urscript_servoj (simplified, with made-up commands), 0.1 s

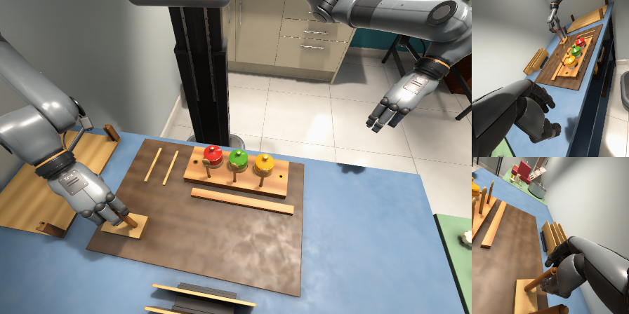R joints 54 55 -75 97 64 -29 9, 617 -96 146, 7 7 -99, 64 76 10, 24, tips 17 26 124, 25 66 125, 6 66 125, -13 40 66. L joints -19 44 38 102 82 -91 -61, 355 550 189, 0 1 -100, -72 70 1, 32, tips 17 -23 123, 26 -71 124, 6 -71 124, -13 -40 66. Torso joints 814. Base. Camera 785 184 631, -55 -2 -83, -4 100 0
right: servoj([0.9428, 0.9675, -1.3062, 1.7000, 1.1238, -0.5018, 0.1657])
right: rq_move(192)
right: set_thumb([0.017, 0.026, 0.124])
right: set_index([0.025, 0.066, 0.125])
right: set_middle([0.006, 0.066, 0.125])
right: set_ring([-0.013, 0.040, 0.066])
left: servoj([-0.3272, 0.7700, 0.6600, 1.7864, 1.4362, -1.5907, -1.0600])
left: rq_move(171)
left: set_thumb([0.017, -0.023, 0.123])
left: set_index([0.026, -0.071, 0.124])
left: set_middle([0.006, -0.071, 0.124])
left: set_ring([-0.013, -0.040, 0.066])
set_torso([0.814])
set_base([0.000, 0.000, 0.0000])

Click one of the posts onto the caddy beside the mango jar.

right: servoj([0.9381, 0.9616, -1.3076, 1.6931, 1.1175, -0.4968, 0.1654])
right: rq_move(214)
right: set_thumb([0.017, 0.030, 0.124])
right: set_index([0.024, 0.060, 0.125])
right: set_middle([0.006, 0.061, 0.125])
left: servoj([-0.3268, 0.7702, 0.6597, 1.7856, 1.4363, -1.5909, -1.0602])
left: set_thumb([0.017, -0.022, 0.124])
left: set_ring([-0.013, -0.041, 0.067])
set_base([0.000, 0.000, -0.0003])
